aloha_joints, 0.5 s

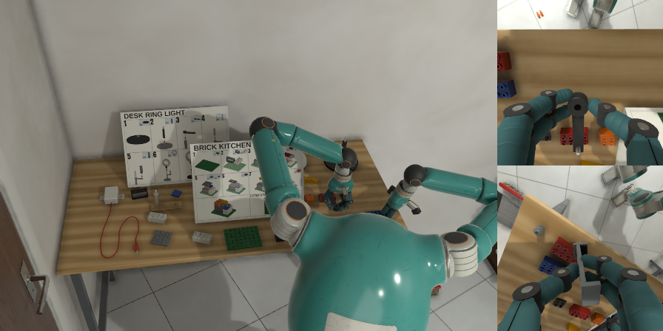R joints 94 61 -62 132 86 -84 -58, 379 -81 109, 9 18 -98, -86 51 2, 0, tips 0 -7 145, 12 8 146, -12 8 146. L joints 121 59 -96 122 98 -71 15, 397 100 94, 0 0 -100, -33 95 0, 17, tips 0 17 145, 12 -16 146, -12 -18 147. Torso joints 422. Base. Camera -919 162 1416, 73 15 -67, 23 -97 3
[2.111, 1.033, -1.671, 2.138, 1.716, -1.237, 0.261, 0.13, 0.000, 0.017, 0.145, 0.012, -0.016, 0.146, -0.012, -0.018, 0.147, 1.636, 1.059, -1.080, 2.297, 1.500, -1.462, -1.010, 0.00, 0.000, -0.007, 0.145, 0.012, 0.008, 0.146, -0.012, 0.008, 0.146, 0.422, 0.000, 0.000, 0.000]

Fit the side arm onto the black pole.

[2.135, 1.044, -1.659, 2.136, 1.752, -1.255, 0.248, 0.03, 0.000, 0.014, 0.144, 0.012, -0.015, 0.146, -0.012, -0.013, 0.146, 1.636, 1.059, -1.079, 2.297, 1.501, -1.462, -1.010, 0.00, 0.000, 0.019, 0.129, 0.012, -0.016, 0.133, -0.012, -0.015, 0.133, 0.422, 0.000, 0.000, 0.000]
